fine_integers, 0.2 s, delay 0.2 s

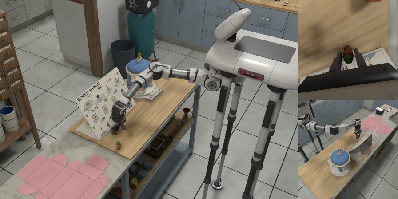R 667 475 43, 24 -7 -97, 26 97 0, 37. Base. Camera -306 1683 1477, 41 -68 -61, -86 -52 0
66668,47470,4333,3722,28625,-552,3735,0,0,0

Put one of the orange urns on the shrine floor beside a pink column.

66638,47231,4642,3723,28627,-547,16,0,12,0
